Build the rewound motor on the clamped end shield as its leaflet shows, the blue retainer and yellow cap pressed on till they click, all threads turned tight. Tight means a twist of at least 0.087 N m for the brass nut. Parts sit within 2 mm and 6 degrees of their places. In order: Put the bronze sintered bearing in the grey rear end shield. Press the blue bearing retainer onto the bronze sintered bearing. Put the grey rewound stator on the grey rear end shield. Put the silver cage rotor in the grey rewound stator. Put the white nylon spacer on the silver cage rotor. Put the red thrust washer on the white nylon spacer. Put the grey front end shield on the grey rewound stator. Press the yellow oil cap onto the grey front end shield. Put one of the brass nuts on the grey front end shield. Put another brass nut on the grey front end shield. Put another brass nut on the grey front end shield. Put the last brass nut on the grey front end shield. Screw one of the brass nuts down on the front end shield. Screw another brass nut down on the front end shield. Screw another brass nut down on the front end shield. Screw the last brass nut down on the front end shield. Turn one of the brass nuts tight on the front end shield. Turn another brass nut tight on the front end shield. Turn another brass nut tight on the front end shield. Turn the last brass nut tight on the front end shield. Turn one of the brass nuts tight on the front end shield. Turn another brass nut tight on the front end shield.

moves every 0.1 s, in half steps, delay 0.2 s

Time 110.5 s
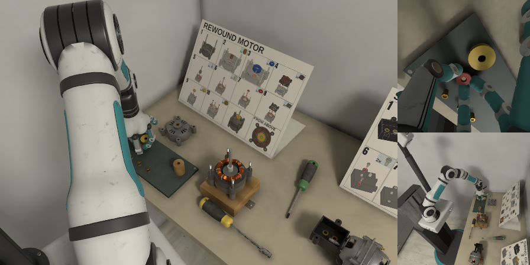C547 R441700426500600500574500433018t500484647i600467639m510514646r490514646l403469642e456564356

R516406487i495502503
R529392482i495502503
R546392471
R559402462
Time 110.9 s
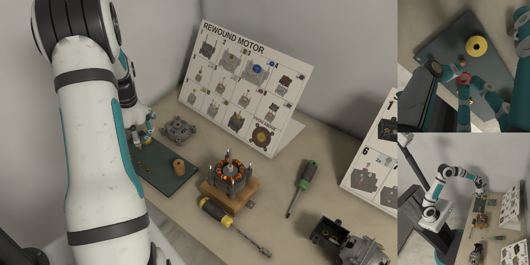C547 R442687425500600501574501433018t500484647i593470643m510514646r490514646l403468642e458555350

R574414455499498498500
R583426450
R592438445497498500500
R597450442
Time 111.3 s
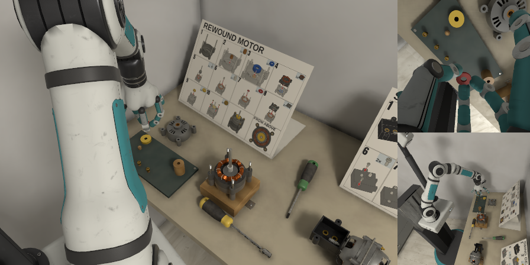C547 R455665417500600501575501434018t500484647i590471645m510514646r490514646l403468642e465541335

R600460439499498498500
R604468438
R606476437499498498500
R606482437
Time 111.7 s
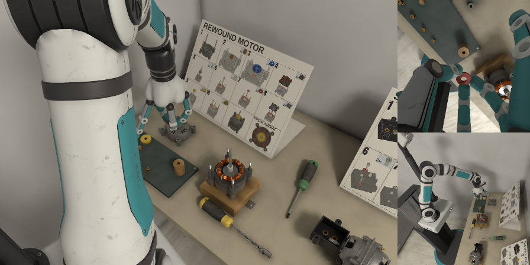C547 R476654405500600501576501435018t500484647i590471645m510514646r490514646l403468642e473532321

R604492438499498498500
R597500442
R574510455499498498500
R548518471
